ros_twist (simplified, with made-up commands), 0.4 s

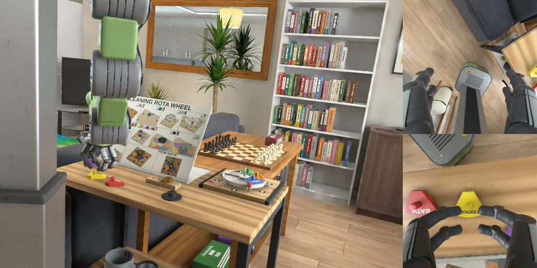R 491 -86 24, 0 0 -100, 60 80 0, 27, tips 18 -21 131, 18 22 131, -18 21 131, -18 -21 131. L 409 222 190, 0 0 -100, 37 -93 0, 126, tips 18 74 147, 18 -74 147, -18 -74 147, -18 74 147. Base. Camera -670 -316 422, 97 -10 -20, -9 -99 9

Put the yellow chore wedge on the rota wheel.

right_twist: {linear: {x: -0.001, y: 0.000, z: -0.021}, angular: {x: 0.00, y: 0.00, z: 0.01}}
right_gripper: {position: 0.017}
right_thumb: {thumb_x: 0.000, thumb_y: 0.008, thumb_z: 0.000}
right_index: {index_x: 0.000, index_y: -0.015, index_z: 0.000}
right_middle: {middle_x: 0.000, middle_y: -0.016, middle_z: 0.000}
right_ring: {ring_x: 0.000, ring_y: 0.015, ring_z: 0.000}
left_twist: {linear: {x: 0.000, y: 0.000, z: 0.000}, angular: {x: 0.00, y: 0.00, z: 0.00}}
left_gripper: {position: 0.126}
left_thumb: {thumb_x: 0.000, thumb_y: 0.000, thumb_z: 0.000}
left_index: {index_x: 0.000, index_y: 0.000, index_z: 0.000}
left_middle: {middle_x: 0.000, middle_y: 0.000, middle_z: 0.000}
left_ring: {ring_x: 0.000, ring_y: 0.000, ring_z: 0.000}
cmd_vel: {linear: {x: 0.000, y: 0.000}, angular: {z: 0.000}}
